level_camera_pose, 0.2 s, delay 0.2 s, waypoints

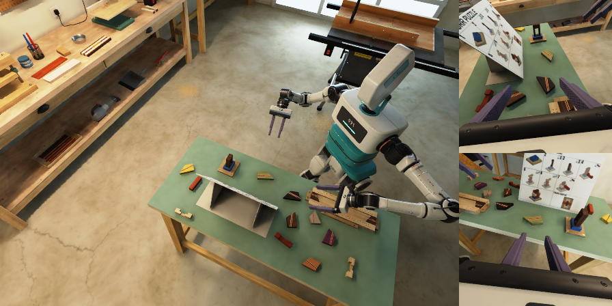R 309 1192 1049, -25 59 -77, -95 0 31, 46. L 477 1191 628, -71 59 38, 47 0 88, 118. Base. Camera 1349, 2 80 60, 100 -3 0
R577798512475559423405500531046 L619798407429559538547500588118 B500500500

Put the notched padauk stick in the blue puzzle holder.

L619798407428558538547500588118 B511500425
